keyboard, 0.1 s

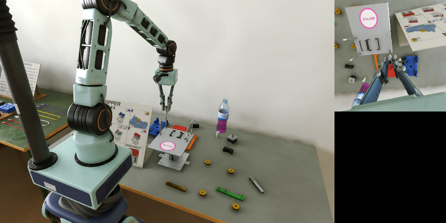R -4 480 978, 0 100 0, -97 0 25, 15. Base. Camera 743, 0 46 89, 100 0 0

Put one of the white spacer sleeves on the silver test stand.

> d1 f2 x8
